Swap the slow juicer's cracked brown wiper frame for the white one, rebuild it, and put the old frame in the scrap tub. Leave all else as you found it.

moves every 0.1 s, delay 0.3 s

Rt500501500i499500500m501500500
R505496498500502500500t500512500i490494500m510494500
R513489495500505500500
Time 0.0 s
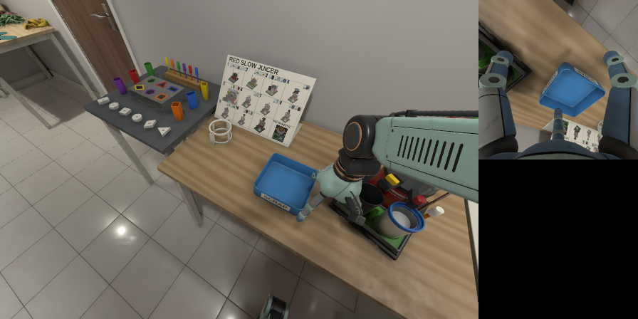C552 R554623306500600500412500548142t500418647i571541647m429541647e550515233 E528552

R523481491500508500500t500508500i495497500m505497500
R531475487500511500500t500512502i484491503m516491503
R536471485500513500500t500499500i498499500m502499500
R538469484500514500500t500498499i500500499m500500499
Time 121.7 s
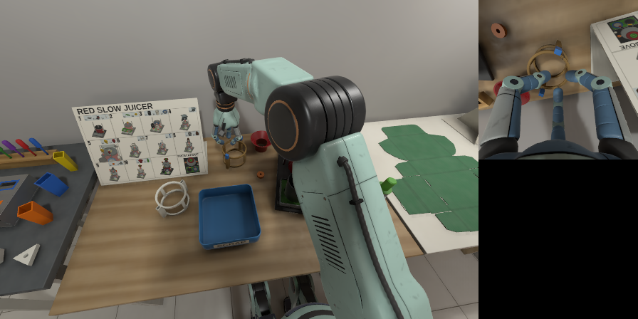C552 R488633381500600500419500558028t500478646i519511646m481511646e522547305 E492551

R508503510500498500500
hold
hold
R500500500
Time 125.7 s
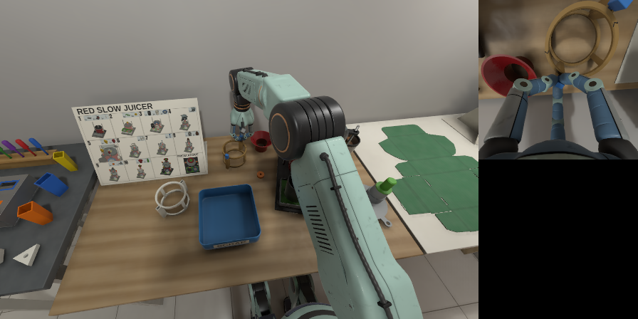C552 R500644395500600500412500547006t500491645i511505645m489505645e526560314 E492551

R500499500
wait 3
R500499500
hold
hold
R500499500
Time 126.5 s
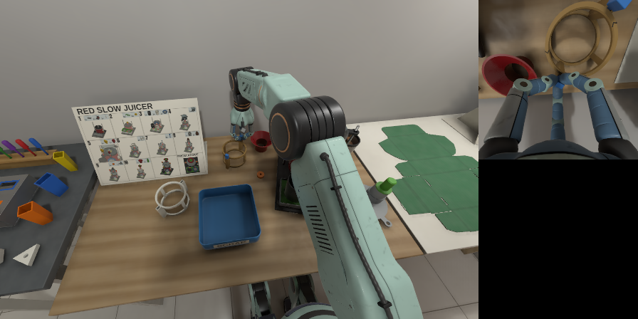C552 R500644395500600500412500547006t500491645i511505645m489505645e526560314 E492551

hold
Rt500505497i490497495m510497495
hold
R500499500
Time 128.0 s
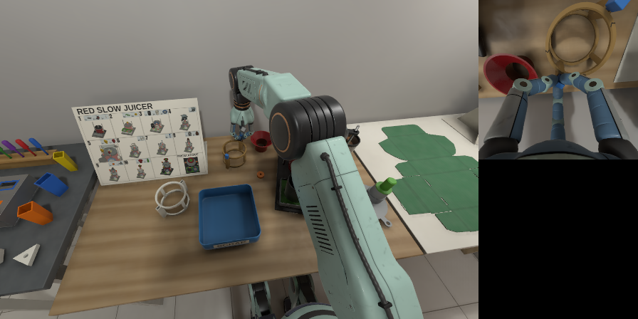C552 R500643395500600500412500547006t500491645i510506645m489506645e526560314 E492551

R500499500
hold
hold
hold
R500499500
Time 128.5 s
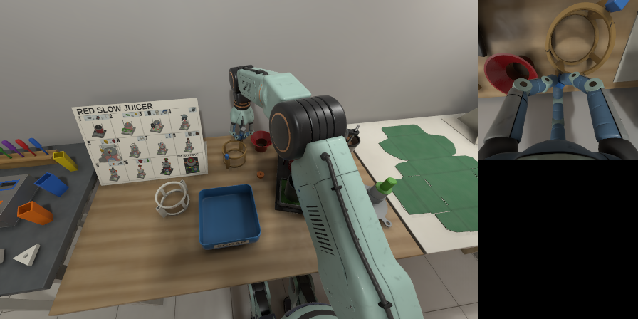C552 R500642395500600500412500547006t500491645i510506645m489506645e526560314 E492551

hold
hold
R500499500
hold
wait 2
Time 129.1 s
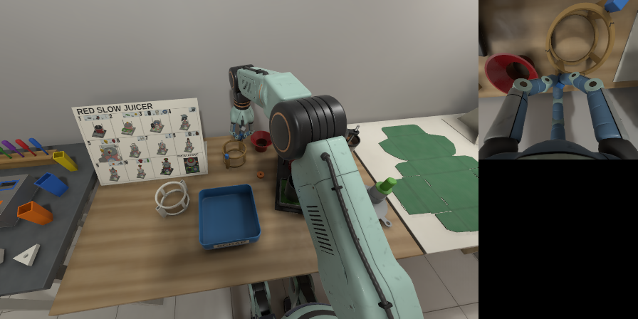C552 R500642395500600500412500547006t500491645i510506645m489506645e526559314 E492551

R500499500
hold
hold
hold
hold
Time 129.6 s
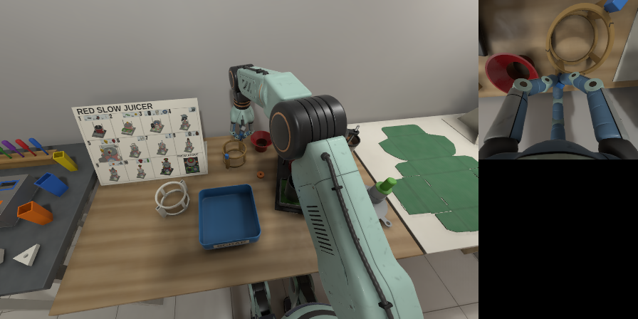C552 R500641395500600500412500547006t500491645i510506645m489506645e526559314 E492551

R500499500
hold
hold
R500499500
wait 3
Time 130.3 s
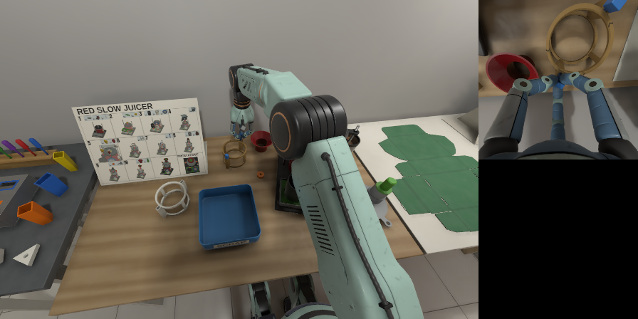C552 R500641395500600500412500547006t500491645i510506645m489506645e526559314 E492551

R500499500
hold
hold
hold
R500499500
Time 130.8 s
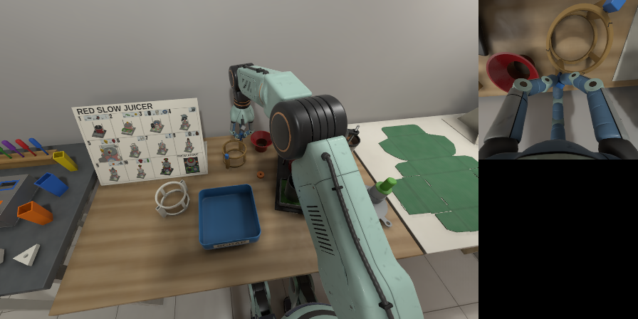C552 R500641395500600500412500547006t500491645i510506645m489506645e526559313 E492551

hold
hold
Rt500504498i490497495m511497494
R500499500
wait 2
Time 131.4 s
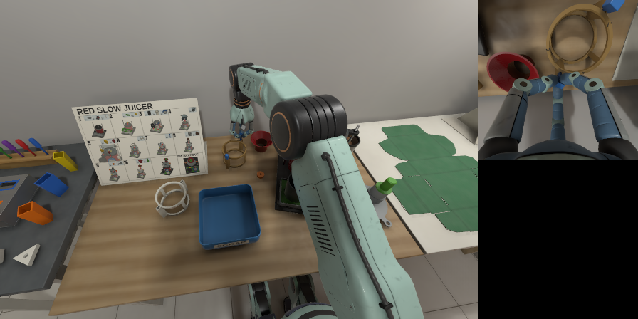C552 R500640395500600500412500547006t500491645i510506645m489506645e526559313 E492551

R500499500
hold
hold
hold
R500499500
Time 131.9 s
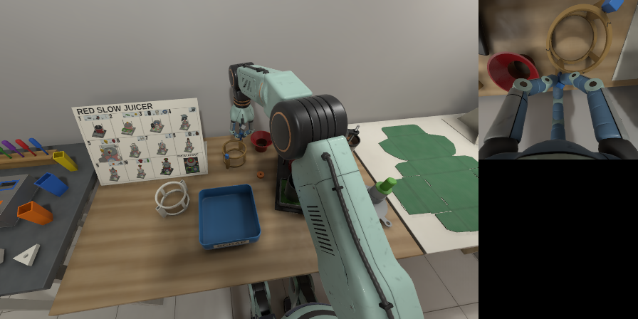C552 R500640395500600500412500547006t500491645i511506645m489506645e526559313 E492551

hold
hold
R500499500
hold
hold
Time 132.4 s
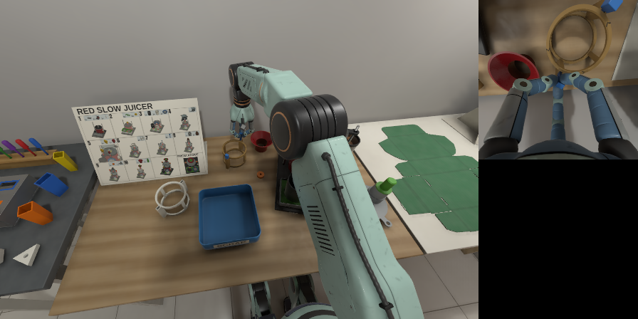C552 R500640395500600500412500547006t500491645i511506645m489506645e526559313 E492551

hold
R500499500
hold
hold
R500499500
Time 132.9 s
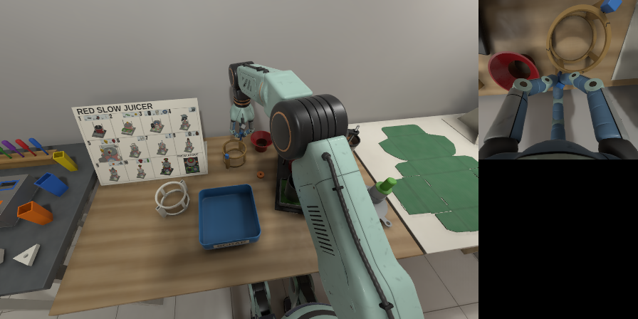C552 R500639395500600500412500547006t500491645i511506645m489506645e526559313 E492551

hold
hold
hold
R500499500
hold
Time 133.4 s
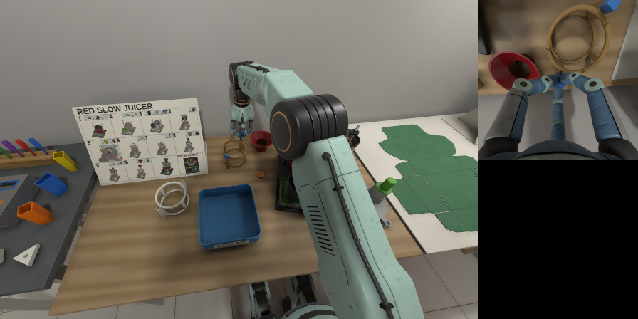C552 R500639395500600500412500547006t500491645i511506645m489506645e526559313 E492551

Ri489497495
hold
R500499500
Rt500503499
Ri489497494
hold
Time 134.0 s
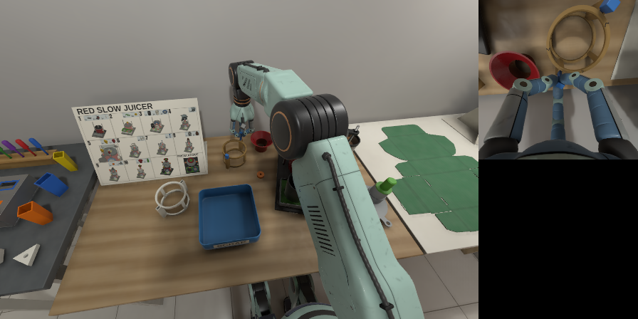C552 R500639395500600500412500547006t500491645i511506646m489506645e526559313 E492551

R500499500
Rt500504498
Rm511496495
hold
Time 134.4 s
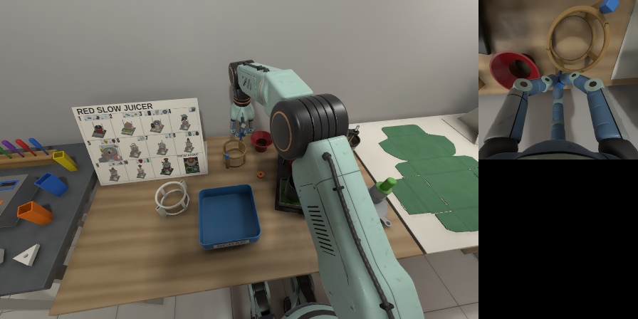C552 R500639395500600500412500547006t500491645i511506645m489506645e526559313 E492551

hold
hold
hold
R500499500
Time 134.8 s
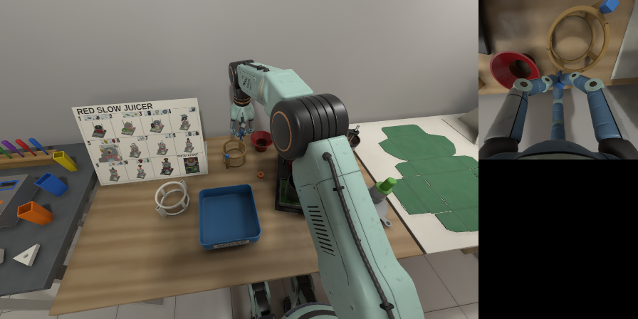C552 R500638395500600500412500547006t500491645i510506645m489506646e526558313 E492551

hold
hold
hold
R500499500
hold
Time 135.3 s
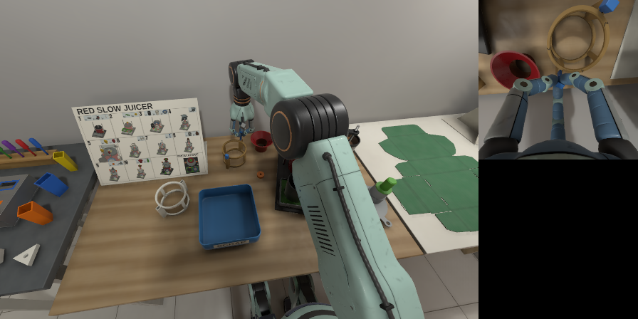C552 R500638395500600500412500547006t500491645i510506645m489506646e526558313 E492551

hold
hold
R500499500
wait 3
R500499500
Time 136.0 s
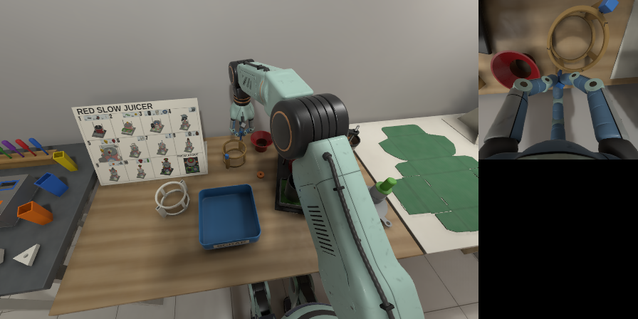C552 R500638395500600500412500547006t500491645i510506645m489506646e526558313 E492551

hold
hold
Ri489497495
R500499500
hold
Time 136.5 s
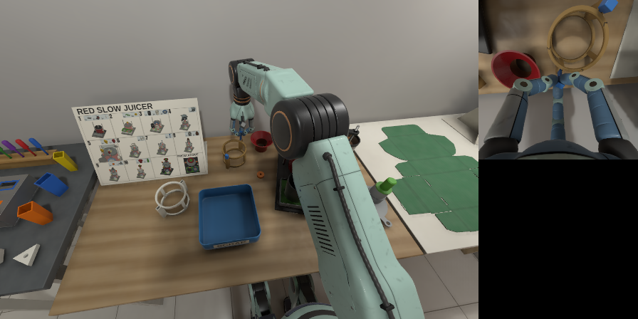C552 R500637395500600500412500547006t500491645i510506645m489506646e526558313 E492551

hold
hold
hold
R500499500
Rm511497494
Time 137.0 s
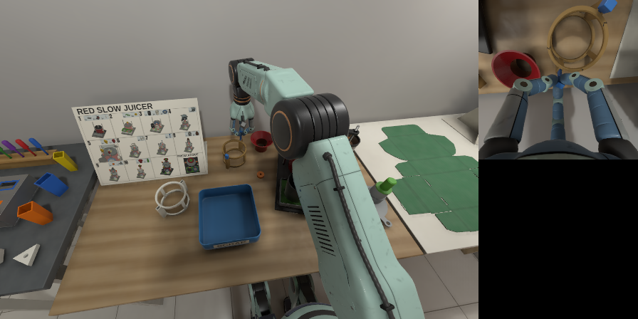C552 R500637395500600500412500547006t500491645i511506646m489506646e526558313 E492551

hold
hold
R500499500
hold
hold
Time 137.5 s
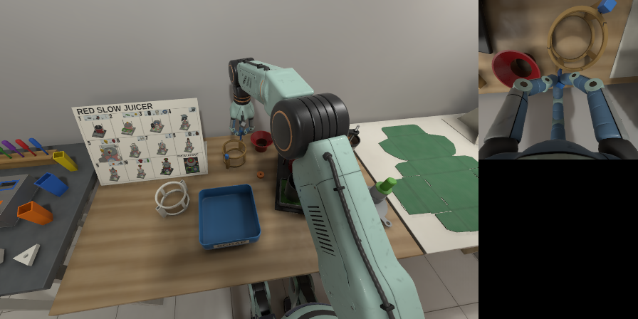C552 R500637395500600500412500547006t500491645i511506646m489506645e526558313 E492551

hold
R500499500
hold
hold
hold
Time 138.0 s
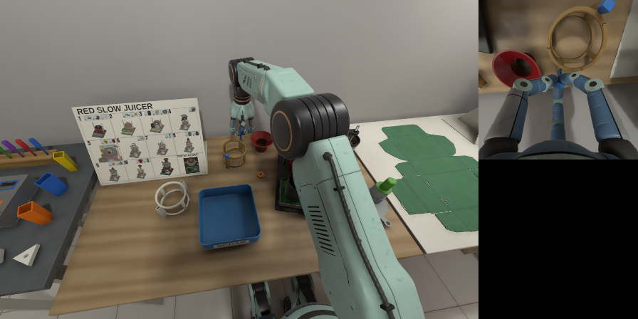C552 R500637395500600500412500547006t500491645i511506646m489506645e526558313 E492551

R500499499
hold
R500499500
hold
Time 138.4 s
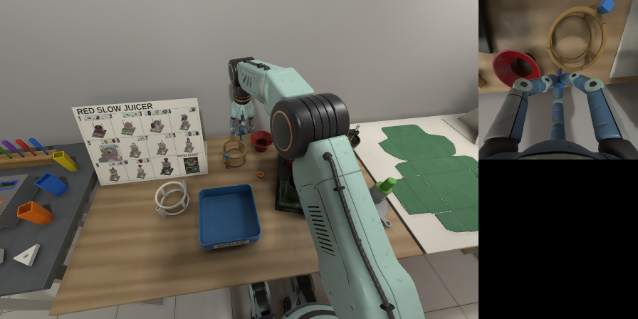C552 R500636395500600500412500547006t500491645i511506646m489506645e526558313 E492551

hold
hold
R500499500
Ri489497494
hold
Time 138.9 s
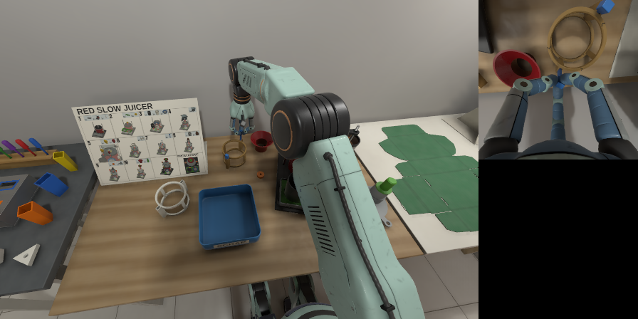C552 R500636395500600500412500547006t500491645i511506646m490506645e526558313 E492551

R500499500
hold
hold
hold
hold
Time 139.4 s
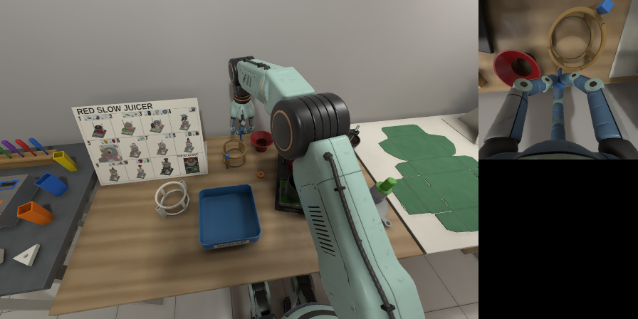C552 R500636395500600500412500547006t500491645i511506645m489506645e526558313 E492551

R500499500
hold
hold
hold
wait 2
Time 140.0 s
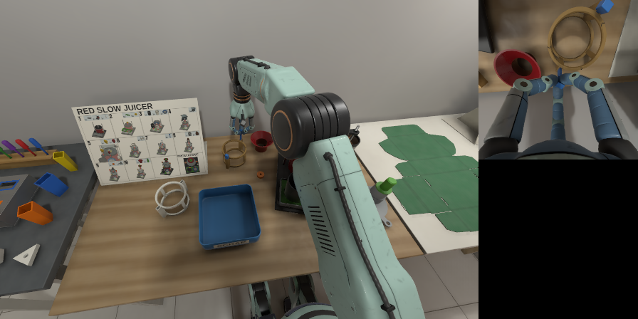C552 R500635395500600500412500547006t500491645i511506645m489506645e526558313 E492551

hold
R500499500
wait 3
R500499500
hold
hold
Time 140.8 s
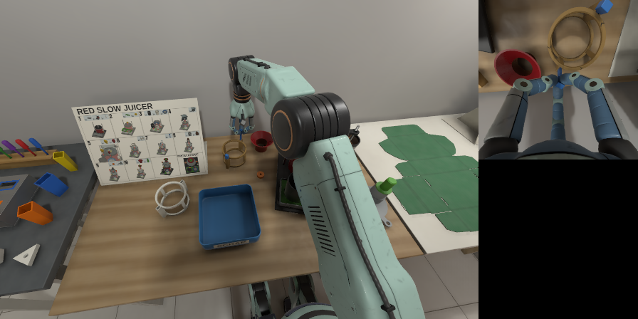C552 R500635395500600500412500547006t500491645i511506645m489506645e526558313 E492551

hold
R500499500
Rm511497495
hold
hold
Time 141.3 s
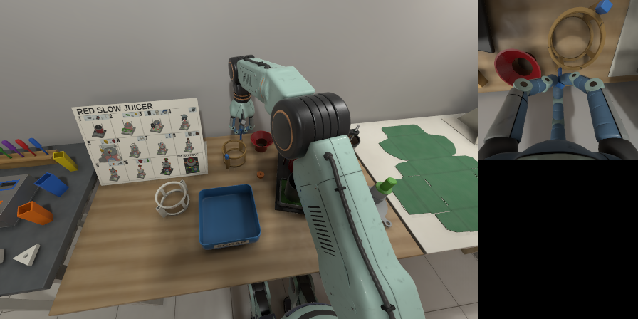C552 R500635395500600500412500547006t500491645i511506645m489506645e526558313 E492551

R500499500
Ri489497495
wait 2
R500499500
hold
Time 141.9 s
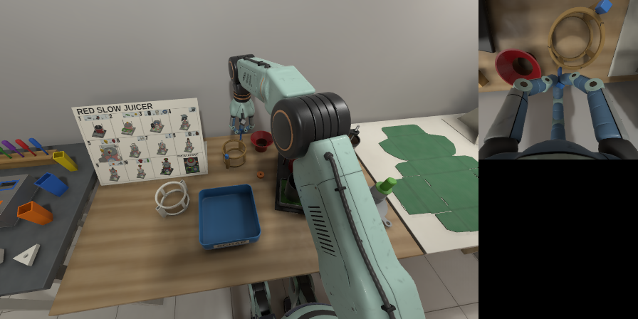C552 R500634395500600500412500547006t500491645i511506645m489506646e526557313 E492551

hold
hold
R500499500
hold
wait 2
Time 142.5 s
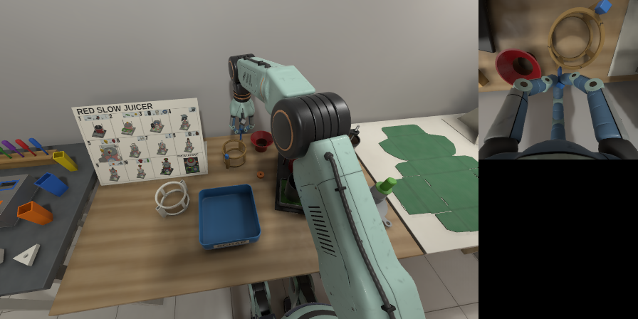C552 R500634395500600500412500547006t500491645i511506646m489506646e526557313 E492551

R500499500
hold
hold
hold
R500499500
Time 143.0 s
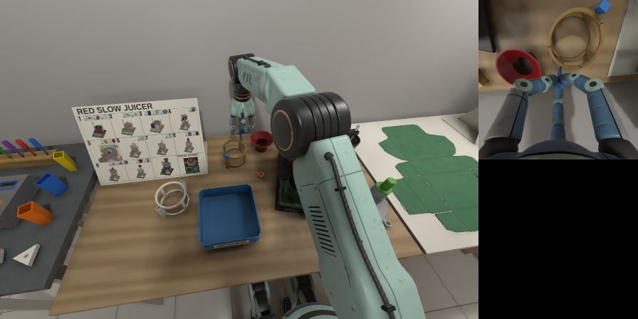C552 R500634395500600500412500547006t500491645i511506646m489506646e526557312 E492551

hold
hold
hold
R500499500
hold
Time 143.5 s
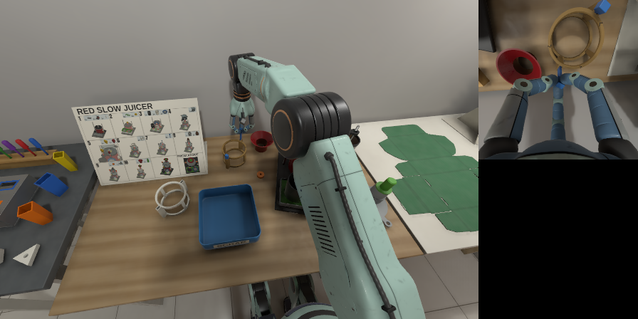C552 R500633395500600500412500547006t500491645i511506646m489506646e526557312 E492551

hold
hold
R500499500
hold
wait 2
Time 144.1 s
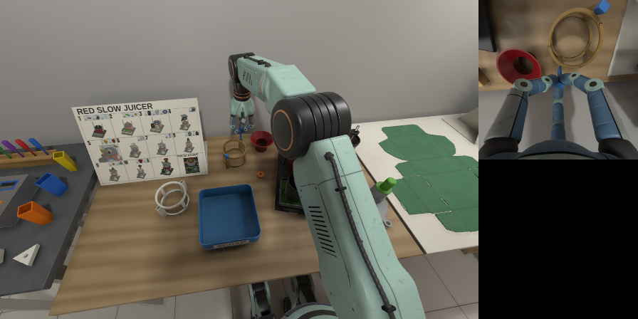C552 R500633395500600500412500547006t500491645i511506646m489506646e526557312 E492551

R500499500
hold
hold
hold
R500499500
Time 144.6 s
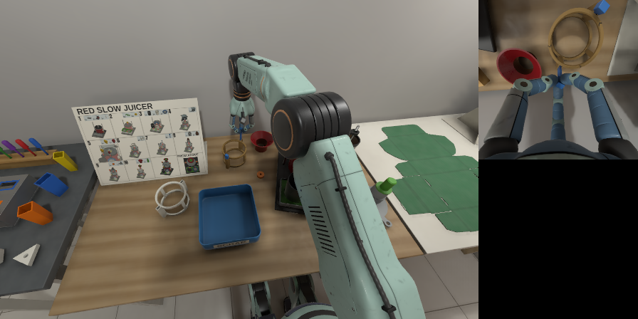C552 R500633395500600500412500547006t500491645i511506646m489506646e526557312 E492551

hold
hold
hold
R500499500
hold
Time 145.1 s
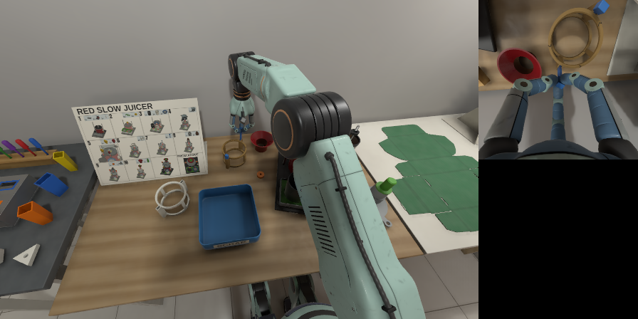C552 R500632395500600500412500547006t500491645i511506646m489506646e526557312 E492551

hold
hold
Rm511496494
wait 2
R500499500
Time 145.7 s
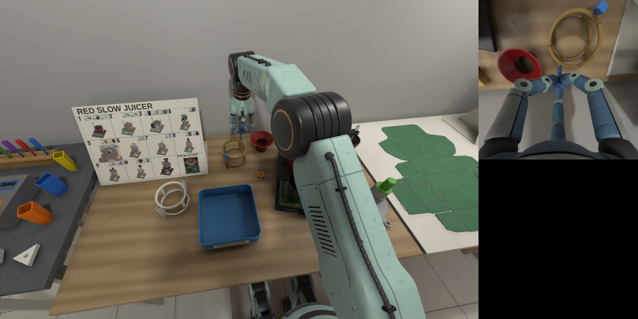C552 R500632395500600500412500547006t500491645i511506646m489506646e526557312 E492551

hold
hold
hold
R500499500
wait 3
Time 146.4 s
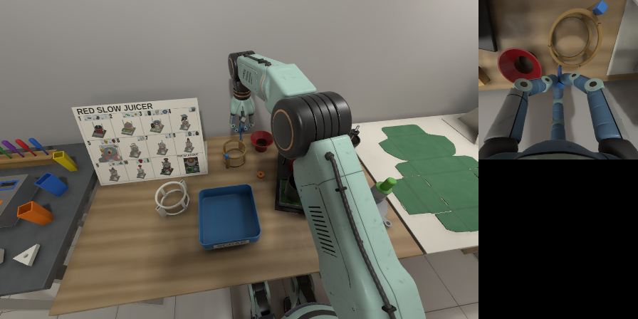C552 R500632395500600500412500547006t500491645i511506646m489506645e526557312 E492551

R500499500
hold
hold
hold
hold
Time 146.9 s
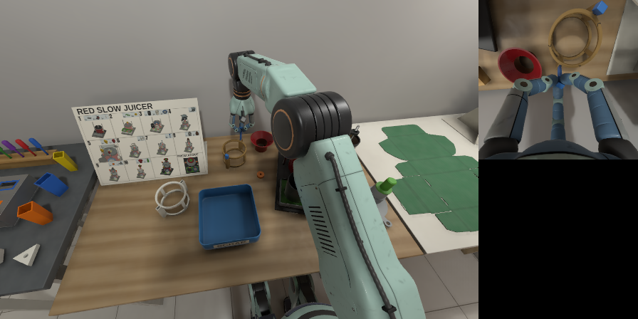C552 R500632395500600500412500547006t500491645i511506646m489506645e526557312 E492551

R500499500
hold
hold
hold
R500499500
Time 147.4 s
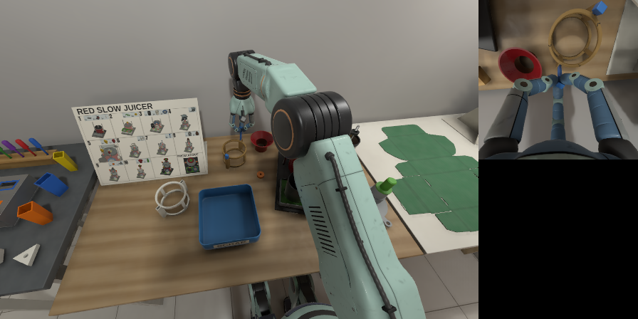C552 R500631395500600500412500547006t500491645i511506646m489506645e526557312 E492551

hold
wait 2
R500499500
hold
hold
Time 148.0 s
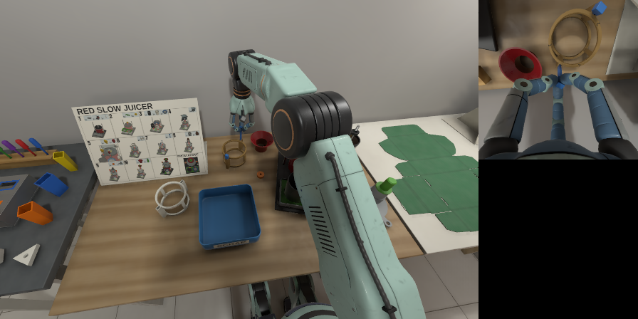C552 R500631395500600500412500547006t500491645i511506646m489506645e526557312 E492551

hold
R500499500
hold
hold
hold
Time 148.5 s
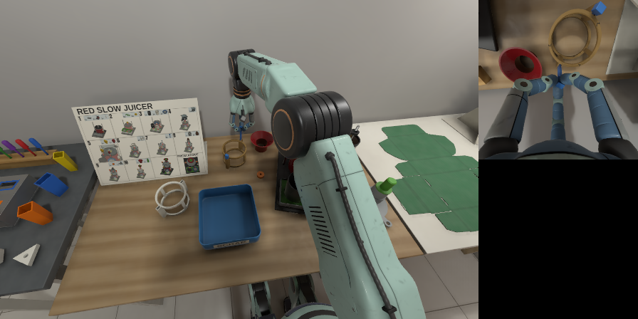C552 R500631395500600500412500547006t500491645i511506646m489506645e526557312 E492551

hold
R500499500
hold
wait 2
R500499500
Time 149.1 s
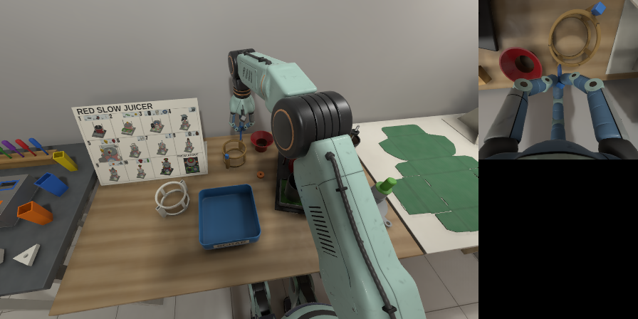C552 R500630395500600500412500547006t500491645i511506646m489506645e526557312 E492551

hold
hold
hold
R500499500m511497495
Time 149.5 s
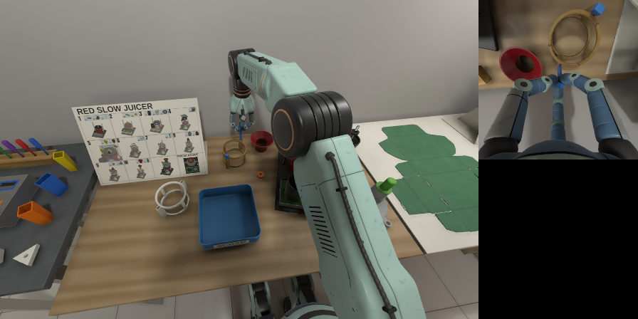C552 R500630395500600500412500547006t500491645i511506646m489506645e526557312 E492551

Ri488497494
hold
hold
R500499500
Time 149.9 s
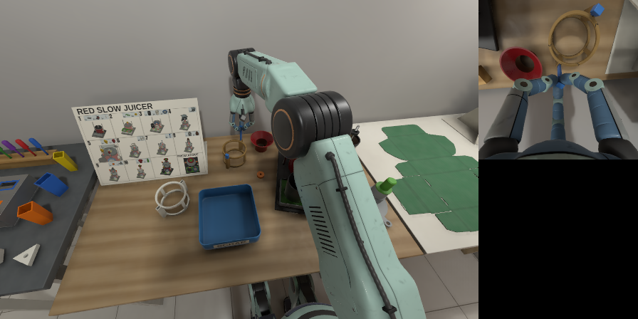C552 R500630395500600500412500547006t500491645i511506646m490506645e526557312 E492551

hold
hold
hold
hold
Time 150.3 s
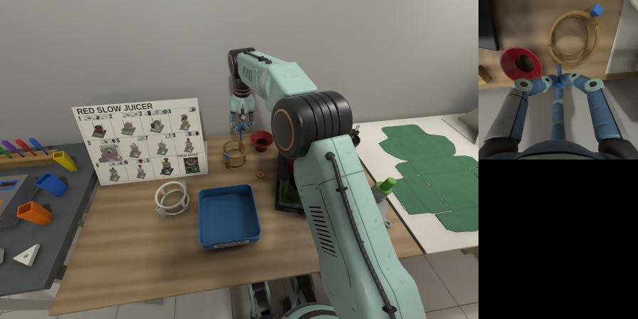C552 R500630395500600500412500547006t500491645i511506646m489506646e526557312 E492551

R500499500
hold
Rm511497494
hold
R500499500
hold
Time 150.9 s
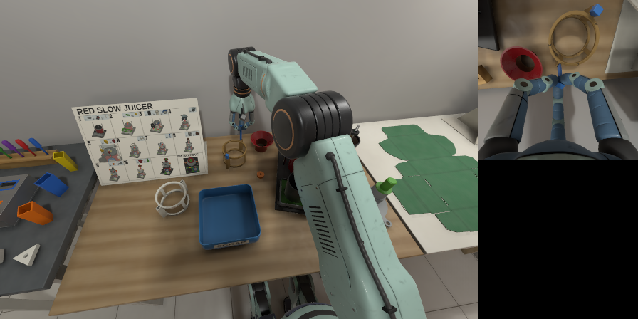C552 R500629395500600500412500547006t500491645i511506646m489506646e526557312 E492551

hold
hold
R501490500t500507496i485495491m515495492
R500480499i484494491
R496478496
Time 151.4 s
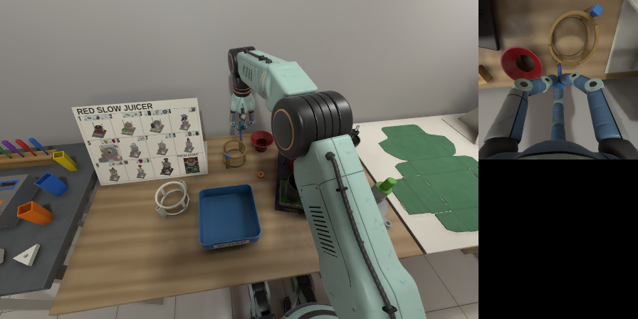C552 R500629395500600500412500547006t500491645i511506646m489506645e526556312 E492551

R491483491i484494491m516494491
R484491485
R478497478
R470500470500501500500
